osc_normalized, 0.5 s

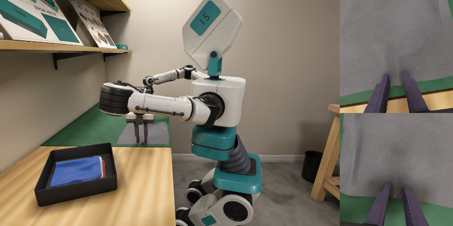R 488 -128 16, -7 18 -98, 92 39 0, 27. L 380 130 16, 8 -19 -98, -92 -39 0, 28. Base. Camera -77 876 443, 36 -88 -31, -92 -39 2

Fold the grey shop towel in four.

[0.001, 0.004, 0.000, 0.006, 0.010, 0.000, 0.67, -0.003, 0.002, -0.003, -0.001, 0.007, -0.001, 0.67, 0.000, 0.000, 0.000]
